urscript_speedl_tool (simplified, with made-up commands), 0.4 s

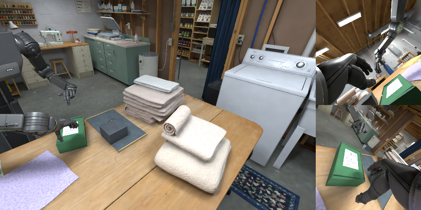R -418 505 565, 2 99 16, 12 -16 98, 71, tips 13 -2 104, 18 81 106, 3 81 105, -10 82 102, -23 81 89. L -544 494 834, 36 50 -79, -20 87 45, 17, tips 13 -24 105, 19 -54 105, 5 -54 105, -9 -34 55, -18 -32 50. Base. Camera 654, 2 51 86, 100 -3 0

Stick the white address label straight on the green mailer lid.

right: speedl(in_tool([-0.002, -0.002, 0.001, 0.00, 0.00, 0.00]), a=5)
right: rq_move(30)
right: set_thumb([0.000, 0.000, 0.000])
right: set_index([0.000, 0.000, 0.000])
right: set_middle([0.000, 0.000, 0.000])
right: set_ring([0.000, 0.000, 0.000])
right: set_little([0.000, 0.000, 0.000])
left: speedl(in_tool([0.000, 0.000, 0.000, 0.00, 0.00, 0.00]), a=5)
left: rq_move(200)
left: set_thumb([0.000, 0.000, 0.000])
left: set_index([0.000, 0.000, 0.000])
left: set_middle([0.000, 0.000, 0.000])
left: set_ring([0.000, 0.000, 0.000])
left: set_little([0.000, 0.000, 0.000])
set_base([0.000, 0.000, 0.000])
